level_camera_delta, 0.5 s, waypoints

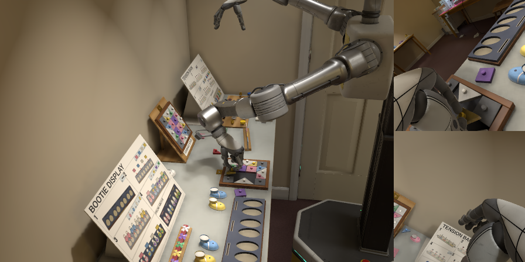R 125 362 1646, -5 100 2, -94 -5 33, 104, tips 9 -10 133, 25 112 135, 7 113 135, -11 113 131. L 94 840 1221, 5 100 -3, -79 6 61, 0, tips 18 -40 123, 19 -64 123, 7 -47 75, -11 -44 67. Camera 880, -3 47 88, 100 6 0

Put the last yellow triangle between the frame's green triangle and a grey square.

R500500500 L500504503500516500500t499499499i501502499m500500500r500500499
